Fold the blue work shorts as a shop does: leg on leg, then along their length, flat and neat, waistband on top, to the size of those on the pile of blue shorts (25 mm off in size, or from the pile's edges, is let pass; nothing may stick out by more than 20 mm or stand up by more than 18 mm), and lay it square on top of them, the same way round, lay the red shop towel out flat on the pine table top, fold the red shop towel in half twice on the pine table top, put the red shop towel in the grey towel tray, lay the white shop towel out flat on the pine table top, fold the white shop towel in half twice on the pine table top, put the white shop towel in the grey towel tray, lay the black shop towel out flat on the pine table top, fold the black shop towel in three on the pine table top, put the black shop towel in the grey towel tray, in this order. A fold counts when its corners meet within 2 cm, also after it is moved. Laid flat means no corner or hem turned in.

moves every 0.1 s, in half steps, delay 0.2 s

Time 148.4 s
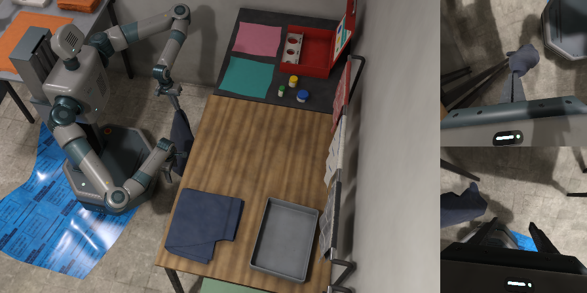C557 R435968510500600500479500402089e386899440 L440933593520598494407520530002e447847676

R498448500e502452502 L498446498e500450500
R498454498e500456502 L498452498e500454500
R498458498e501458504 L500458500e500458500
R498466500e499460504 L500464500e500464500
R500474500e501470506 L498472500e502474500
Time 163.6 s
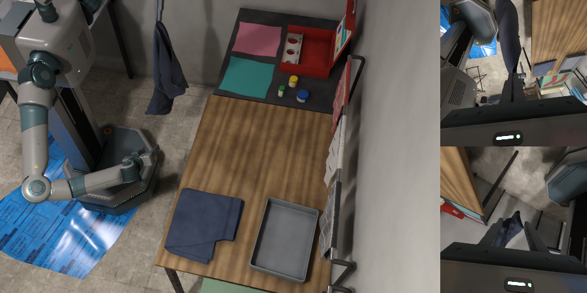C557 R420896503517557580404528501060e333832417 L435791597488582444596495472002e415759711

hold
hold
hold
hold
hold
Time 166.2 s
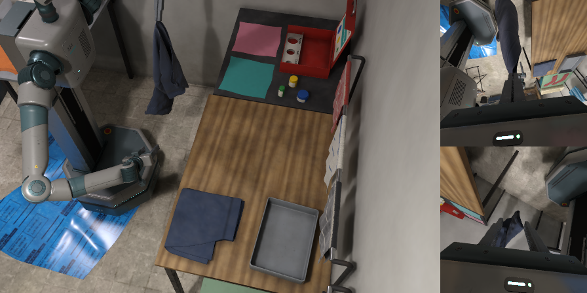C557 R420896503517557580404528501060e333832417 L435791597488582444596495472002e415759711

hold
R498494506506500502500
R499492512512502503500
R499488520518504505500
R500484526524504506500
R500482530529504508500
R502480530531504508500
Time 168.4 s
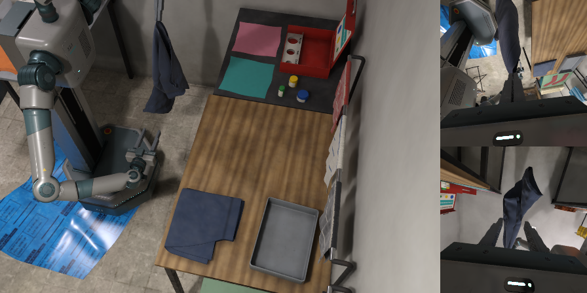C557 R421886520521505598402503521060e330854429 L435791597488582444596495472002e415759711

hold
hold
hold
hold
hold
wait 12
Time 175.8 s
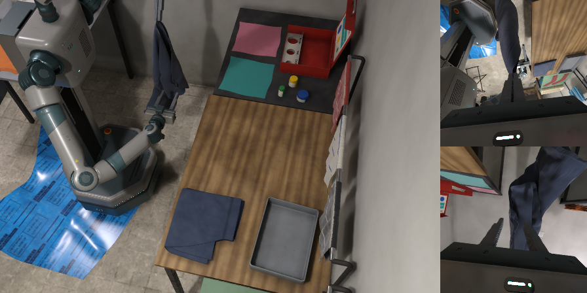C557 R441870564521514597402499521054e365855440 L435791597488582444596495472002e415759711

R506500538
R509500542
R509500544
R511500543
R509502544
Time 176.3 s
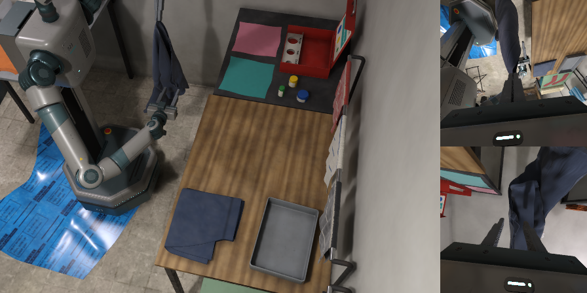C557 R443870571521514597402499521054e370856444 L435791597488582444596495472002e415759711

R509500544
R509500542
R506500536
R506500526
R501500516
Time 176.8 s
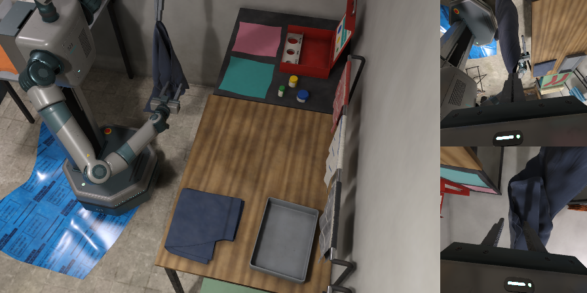C557 R445871580521514597402499521054e376857450 L435791597488582444596495472002e415759711

R498498506
hold
hold
hold
hold
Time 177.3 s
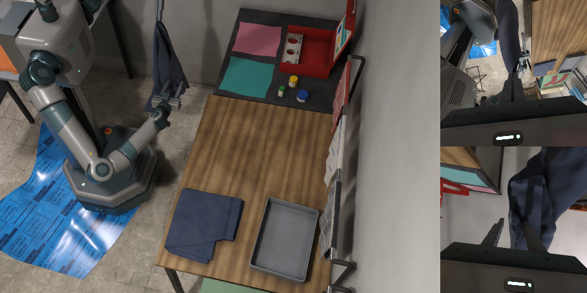C557 R446871582521514597402499521054e378857451 L435791597488582444596495472002e415759711

hold
hold
R498498496
hold
hold
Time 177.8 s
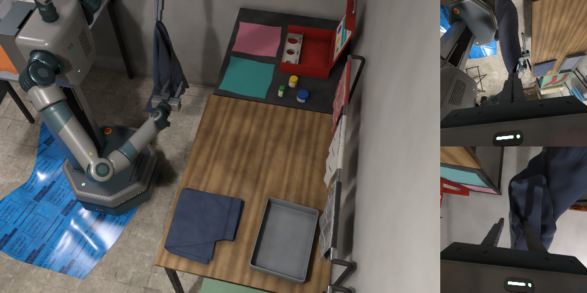C557 R446871582521514597402499521054e378857451 L435791597488582444596495472002e415759711

hold
hold
hold
R496498500
hold
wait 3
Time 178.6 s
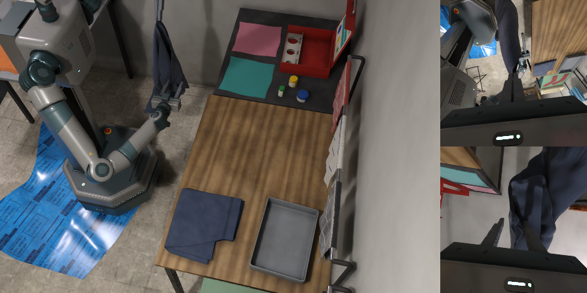C557 R446871582521514597402499521054e377857451 L435791597488582444596495472002e415759711

R498498498500500500490
hold
R500498500
hold
R498498500500500500491
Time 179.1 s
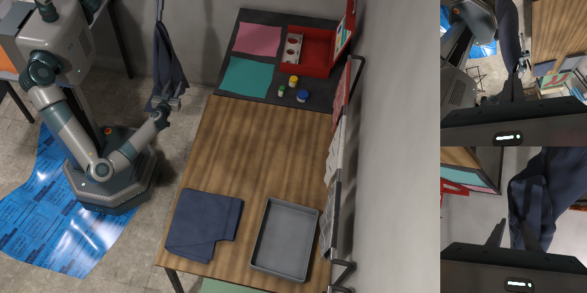C557 R446871582521514597402499521044e378857451 L435791597488582444596495472002e415759711

hold
R498498498500500500491
hold
R500498500
hold
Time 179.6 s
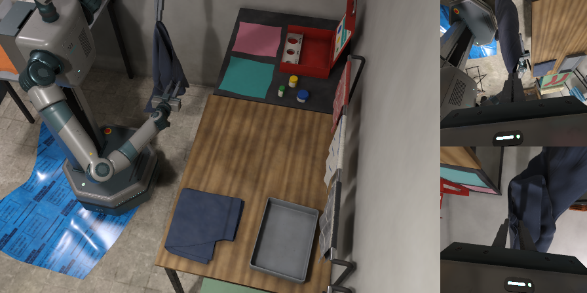C557 R446871582521514597402499521026e378857451 L435791597488582444596495472002e415759711

R498498500500500498490
hold
R498496500
hold
R498498500500500500492
R498498500500500500492
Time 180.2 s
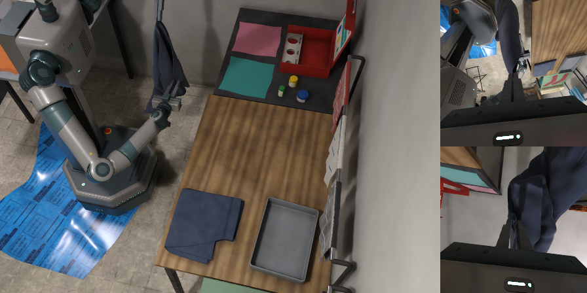C557 R446871582521514597402500521016e378857451 L435791597488582444596495472002e415759711

R500498498500500500504
hold
R498498498500500500495
R498498500500500500495
hold
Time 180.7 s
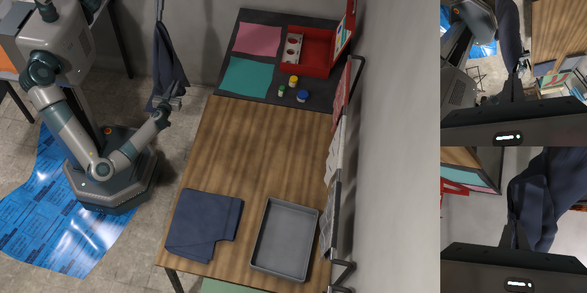C557 R447871582521514597402500521009e378857451 L435791597488582444596495472002e415759711

hold
hold
hold
hold
hold
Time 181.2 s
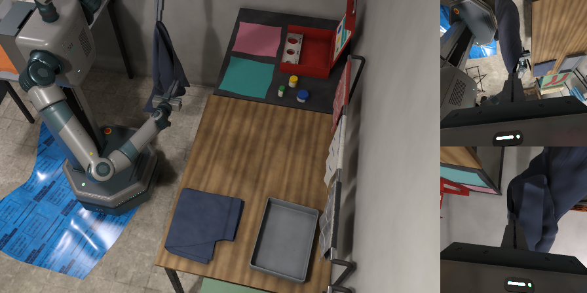C557 R447871582521514597402499521004e378857451 L435791597488582444596495472002e415759711

hold
hold
hold
hold
hold
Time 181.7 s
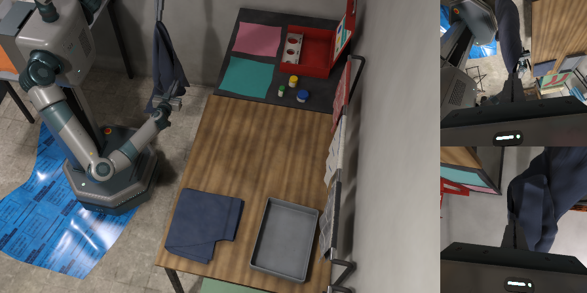C557 R447871582521514597402499521004e378857451 L435791597488582444596495472002e415759711

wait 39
R495494486496500500500 L496496500502504494500
R492490474492498501500 L496496500505510490500
R489482457486498501500 L496496500509518481500
R486478445482496501500 L496498500511524477500
R486476439478496501500e514412441 L498498500512528473500
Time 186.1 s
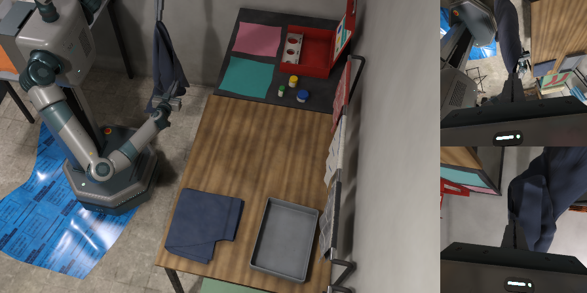C557 R446870579520518596402500520004e379853448 L435791597489584446594491467002e416758710

R488474437476494500500e515408445 L498498502512530471500e509476479
R488472439476494500500e513410451 L496498502514530471500
R488470441476494500500e507414455 L496500504514530471500
R488470443476496502500e506418462 L496500504514530471500
R488470445476496502500e504424468 L496500504512530471500
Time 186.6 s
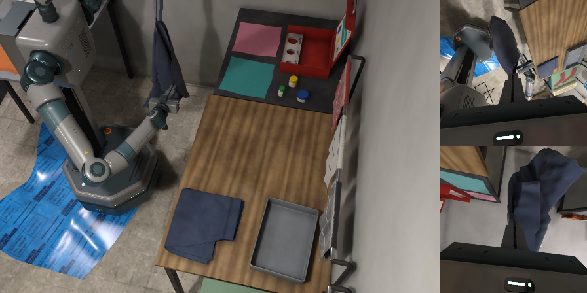C557 R444866567517532593402502517004e381834436 L435791598495589455584479449002e417753706

R493468446476494502500e502428470 L496498504512530471500
R493468446478494501500e502432476 L496498504512530471500
R493466450478494501500e503434480 L496498504514532471500
R493468450476494502500 L498500504514532471500
R493464454476494500500 L498500504514532471500
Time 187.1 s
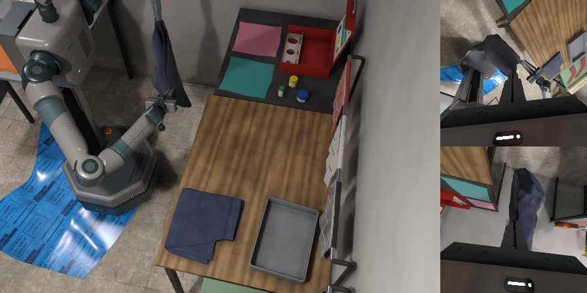C557 R443860556514547587401504514004e381819430 L435791598505593464565469431002e418750704

R495464456476494500500 L498500504512530473500
R495464458476496502500 L496500506511534481500
R497464460476496502500 L496502506509538489500
R498462462478496501500 L496502504510542497500
R500462462478494501500 L498502504508542499500
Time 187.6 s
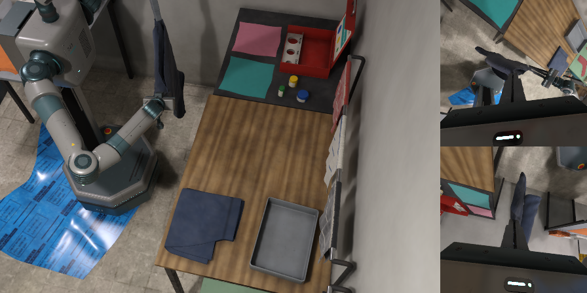C557 R442853547511561579401506509004e382806427 L435792599515594470541467415002e419748702

R502460462478494501500 L496502506510542499500
R504458462478496501500 L496504506510542499500
R504456464478496499500 L496504506510542499500
R504454464478496499500 L496504506510542499500
R504454466476494500500 L496504506510542499500e517506485
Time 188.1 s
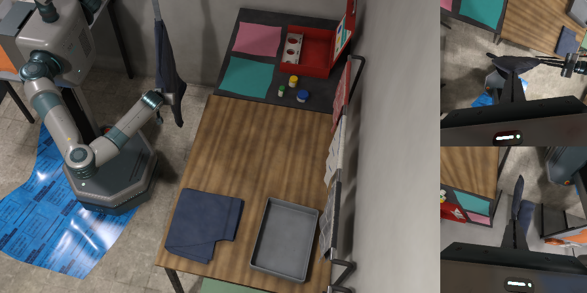C557 R443845539508573568400506505004e383796427 L435793600507596473513473405002e423751699

R504454468476494502500 L496504506510542499500
R504454470476496502500 L496504506510544499500
R504454472478496501500 L496504506510544501500
R504454474478496501500 L496504506510542499500
R504454476478494501500 L496504506510542499500
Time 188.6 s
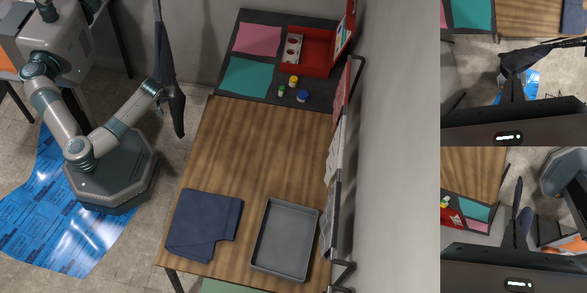C557 R444836532505583556400506501004e386785429 L435794602499598479483479404002e426752696

R503454480478496499500e519444523 L496502506508542499500
R501454484478496499500 L496502506508542499500
R501454486478496499500 L497502508506542498500e513504485
R501454488480496501500 L497502508506544496500e511502487
R499454488480496501500 L496502506506544494500
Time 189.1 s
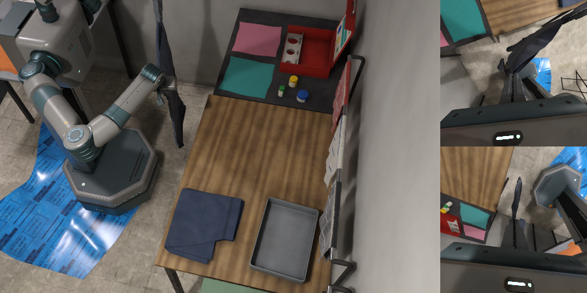C557 R445827527504590542400505497004e390774433 L435796603494599487455485412002e430753692

R499454488480496501500 L496502506504544494500
R499454488480496501500 L496502506504542494500
R499454488480496501500 L496502506504542494500
R499454490480496499500 L496502506504542494500
R499454492480496499500 L496502506504544494500
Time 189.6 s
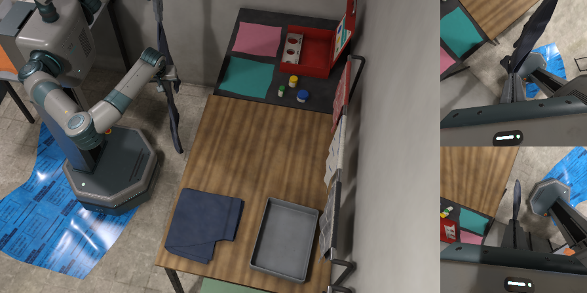C557 R446818525502596529400504494004e393764439 L434796604494599492430490430002e432754691

R499454492480496499500 L496500506504544496500
R499454492480496501500 L496502506506544496500
R497454492480496501500 L496502506506542496500
R498452494480496501500 L496502506504542494500
R498452496480496501500 L496500506504542494500e506504494
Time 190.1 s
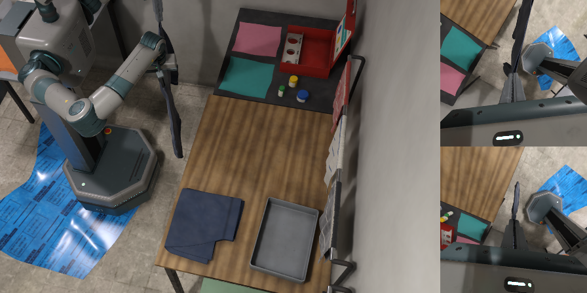C557 R446808523501599515400502490004e396755446 L434797606496600496411495454002e434756689

R498452496482496499500 L496500506504542494500e498494500
R498460498484496499500 L496500506504536496500e494486498
R498470496488496499500 L496500504504528496500
R498482498492498501500
R498490498 Le498494500
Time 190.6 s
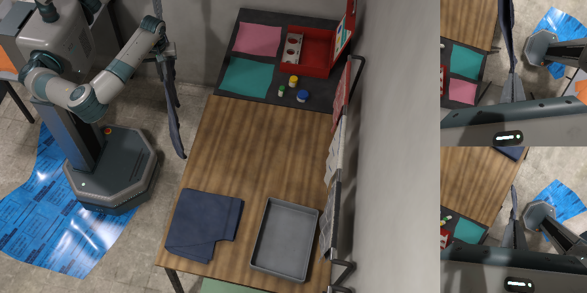C557 R446800522500600503401500488004e398747452 L434798607499600499402499481002e433755688

hold
hold
hold
hold
hold
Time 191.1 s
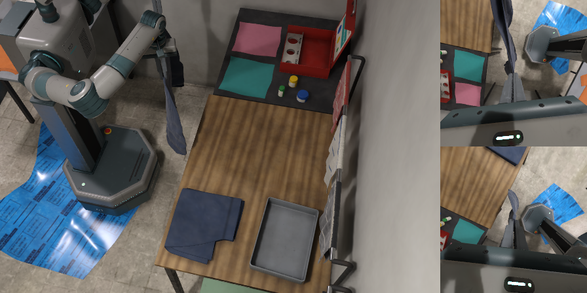C557 R446798522500600501401500487004e398746453 L434798607500600499401500486002e433754689

hold
hold
hold
hold
hold
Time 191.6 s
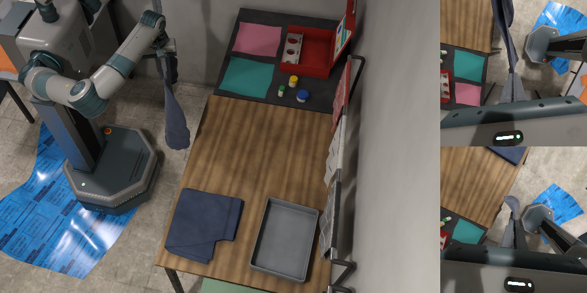C557 R446798522500600500401500487004e398746453 L434798607500600499401500486002e433754689

hold
hold
hold
hold
hold
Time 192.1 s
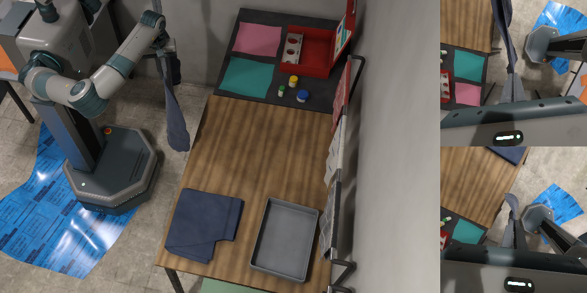C557 R446798522500600500401500487004e398746453 L434798607500600499401500486002e433754689

hold
hold
hold
hold
hold
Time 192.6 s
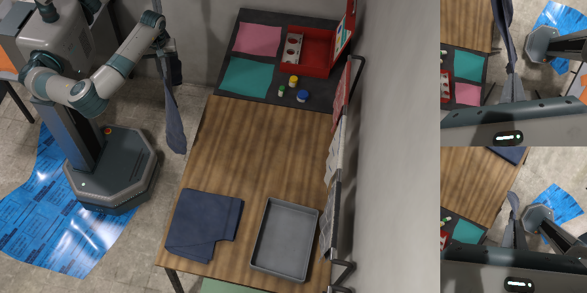C557 R446798522500600500401500487004e398746453 L434798607500600499401500486002e433754689

hold
hold
hold
hold
hold
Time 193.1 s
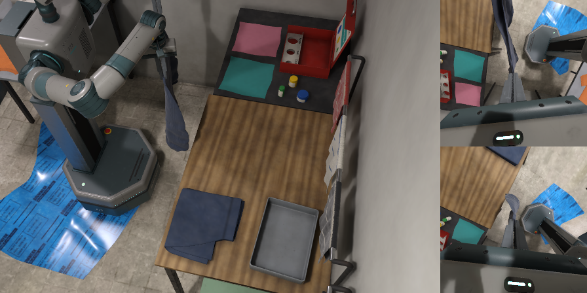C557 R446798522500600500401500487004e398746453 L434798607500600499401500486002e433754689

hold
hold
hold
hold
hold
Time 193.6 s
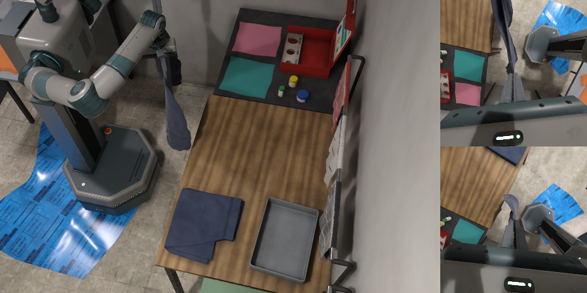C557 R446798522500600500401500487004e398746453 L434798607500600499401500486002e433754689

R501488488498498500500 L491486491500498500500
R507478478498494500500 L485476479500494500500
R512462465500488500500 L476460463500488500500
R515452455500484498500 L471452450502484500500
R519446449500482498500e484480495 L466446442502482500500
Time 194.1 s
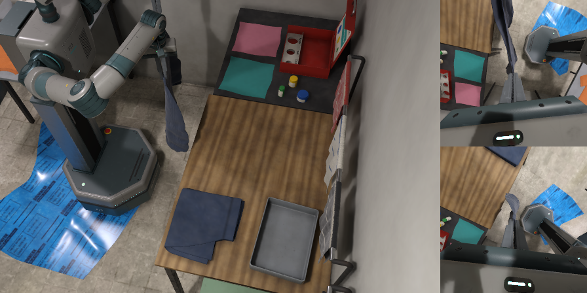C557 R447796521499600500401499485004e398746453 L433796605500600499401500485002e433751686

R521446445500482498500e476466498 L464444436502480502500
R521448445500482500500e478464501 L464446436500480502500
R521450449498482500500e478466503 L464448436500480502500
R521452449498480500500e482470505 L464452434500480500500
R523456448498480498500e486476505 L464456432500478500500
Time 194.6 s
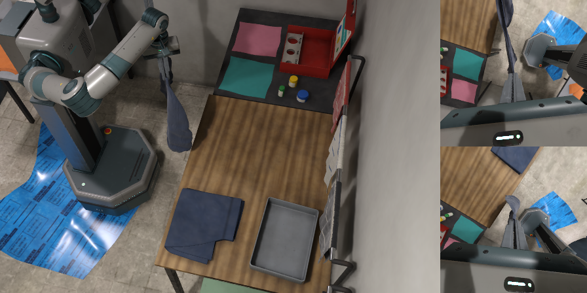C557 R451786511499600501404500473004e393740452 L427786593500600500404500472002e434740673

R523462446498478498500e488478505 L461462430500478500500
R523468446498478498500e488478507 L461466426500478500500
R523472446498478500500e490484507 L461472424500478500500
R523474448498480498500e493484508 L461474424500478502500
R523476450498480498500e495484510 L461476424500476502500
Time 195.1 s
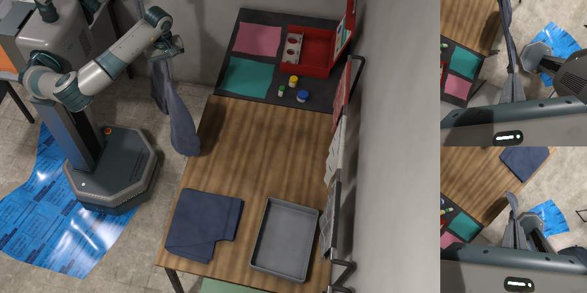C557 R456778500499600501409500459004e390735453 L421778578500600499409500459002e432729659

R523478452498480498500e499488510 L463476424500476502500
R523478452498478498500e505496510 L463480424502476500500
R521482453498478500500e511502509 L463482424500478500500
R521486455498478498500e509498509 L463486422500478500500
R521490455498480498500e505492512 L463486422500478502500
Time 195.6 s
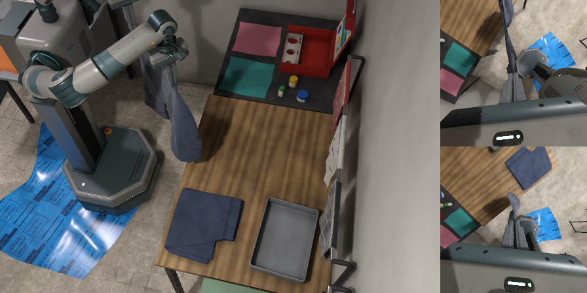C557 R461774490499600501416500445004e389733454 L414774562500600500416500445002e429720643

R521492457498480498500e505496510 L465490422500478502500
R519492457498480498500e511502509 L465492422500478502500
R519494459498480498500e514508507 L467494420500478500500
R519496459498480498500e516510507 L467496420500478500500
R520496461498480498500 L467496420500478502500
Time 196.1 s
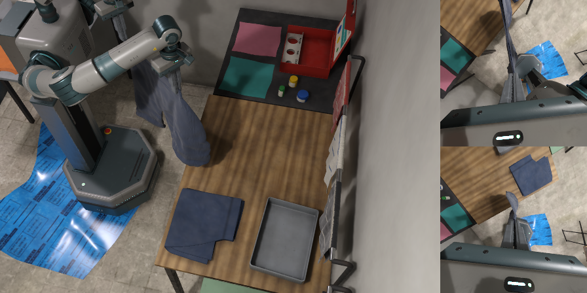C557 R465772481499600501425500434004e389732455 L408772546500600500425500434002e424715627

R518496461498478498500 L467496422500478502500
R518496463498480498500 L469496422500478502500
R518498465498480498500 L469496422500478502500e467494418
R516498467498480498500 L469498420500478502500e465496418
R516498467498480498500 L469498422500478502500e465498420
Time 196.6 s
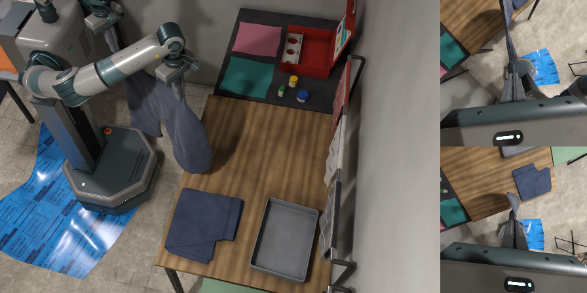C557 R469771472499600501436500423004e392734456 L402771528501600500436500423002e418712610

R514498473498484498500 L474498434500482500500e472502432
R511498479498488498500 L479498451500486500500e479504447
L484498473e488506469
R504498498498496498500
hold
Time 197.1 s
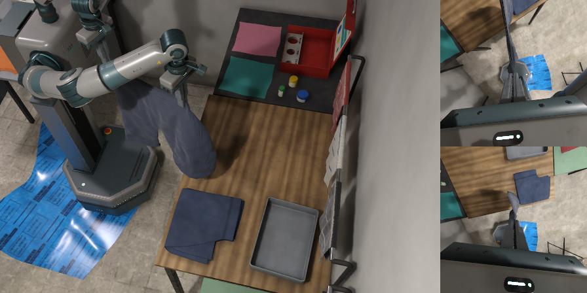C557 R471771466499600501445500416004e394735457 L398771514501600500446501416002e411711597

hold
hold
hold
hold
E497500
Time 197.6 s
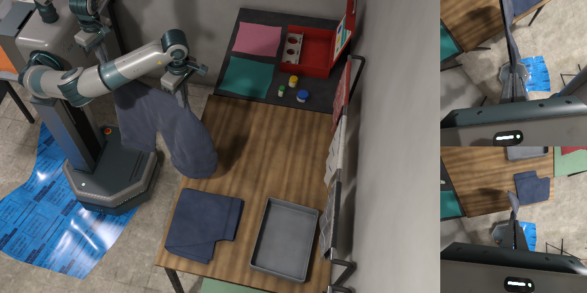C557 R472771466499600500446500416004e394736457 L398771513501600499446500416002e411711597

E479500
E451500
E425500
E415500
E429500
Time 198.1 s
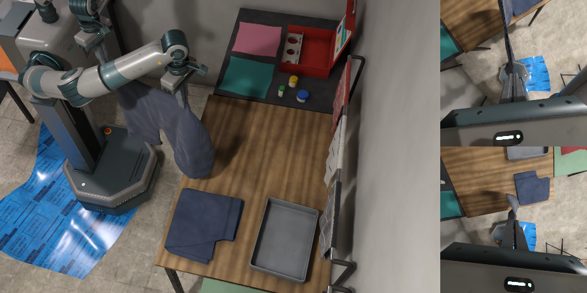C557 R472771466499600500446500416004e394736457 L398771513501600499446500416002e411711597

hold
hold
hold
hold
hold
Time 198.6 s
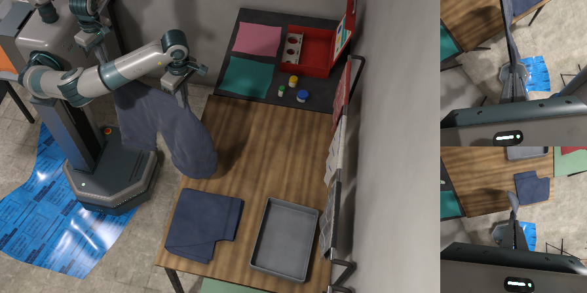C557 R472771466499600500446500416004e394736457 L398771512501600499446500416002e411711597

hold
hold
hold
hold
hold
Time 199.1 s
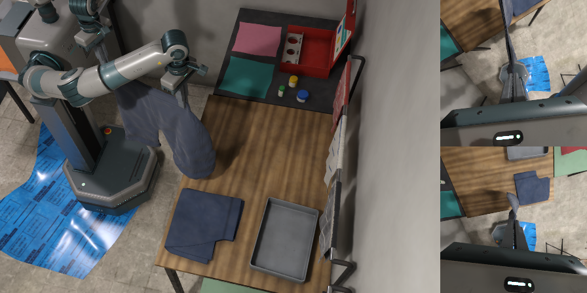C557 R472771466499600500446500416004e394736457 L398771512501600499446500416002e411711597

hold
hold
hold
hold
hold
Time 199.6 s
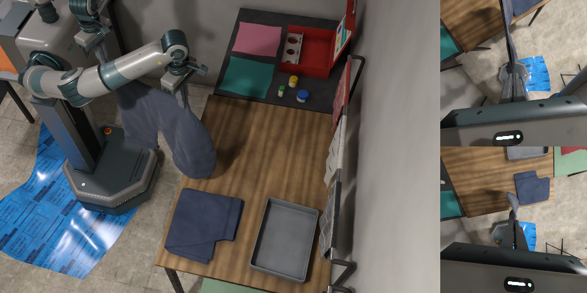C557 R472771466499600500446500416004e394736457 L398771513501600499446500416002e411711597

hold
hold
hold
hold
hold
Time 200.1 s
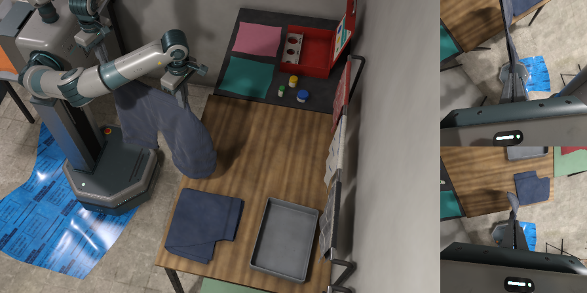C557 R472771466499600500446500416004e394736457 L398771513501600499446500416002e411711597

hold
hold
hold
hold
hold
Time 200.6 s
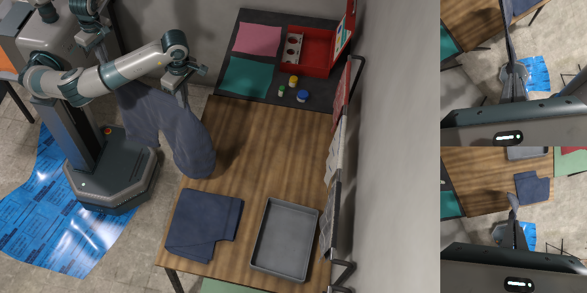C557 R472771466499600500446500416004e394736457 L398771513501600499446500416002e411711597

hold
hold
hold
hold
hold
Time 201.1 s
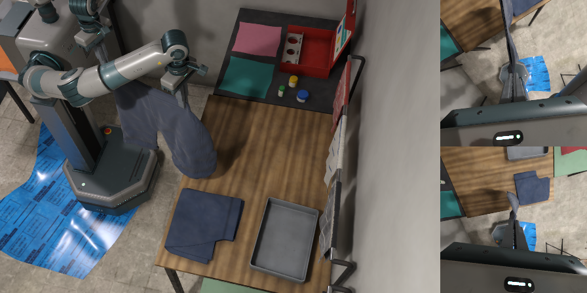C557 R472771466499600500446500416004e394736457 L398771512501600499446500416002e411711597

hold
hold
R497498504 L496498504
R496498506 L497498504
R496498506
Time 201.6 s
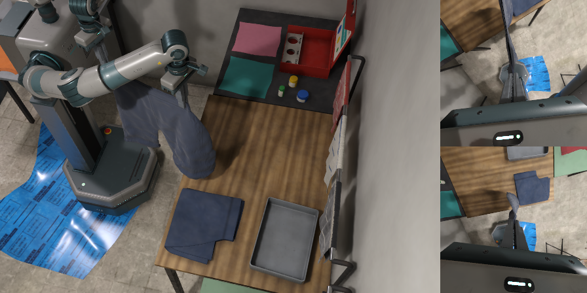C557 R472771466499600500446500416004e394736457 L398771513501600499446500416002e411711597

hold
hold
hold
hold
B501499501
